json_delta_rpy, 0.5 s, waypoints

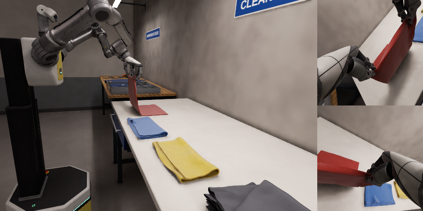R 607 -173 1082, 1 0 -100, 94 -34 1, 0, tips 17 40 135, 24 53 135, 6 54 136, -11 52 131. L 608 70 1084, 2 0 -100, -91 42 -1, 0, tips 17 -41 135, 27 -55 136, 5 -53 136, -11 -51 131. Base. Camera 309 -1453 1227, 33 91 -24, 94 -33 3

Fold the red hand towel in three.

{"right": {"position": {"x": -6.0, "y": -0.7, "z": -8.6}, "rotation": {"roll": 0.0, "pitch": 0.2, "yaw": 0.0}, "thumb": {"thumb_x": 3.7, "thumb_y": 33.2, "thumb_z": -14.8}, "index": {"index_x": -4.0, "index_y": -17.7, "index_z": -7.6}, "middle": {"middle_x": -0.4, "middle_y": -8.5, "middle_z": -4.5}, "ring": {"ring_x": 0.0, "ring_y": 0.4, "ring_z": 0.0}}, "left": {"position": {"x": -7.0, "y": 0.3, "z": -9.6}, "rotation": {"roll": 0.0, "pitch": 0.2, "yaw": -0.1}, "thumb": {"thumb_x": 4.0, "thumb_y": -30.3, "thumb_z": -14.1}, "index": {"index_x": -6.4, "index_y": 18.3, "index_z": -8.1}, "middle": {"middle_x": 1.0, "middle_y": 10.5, "middle_z": -5.9}, "ring": {"ring_x": 0.0, "ring_y": -0.7, "ring_z": 0.0}}, "base": {"forward": -0.8, "left": 0.0, "turn_left": 0.0}}
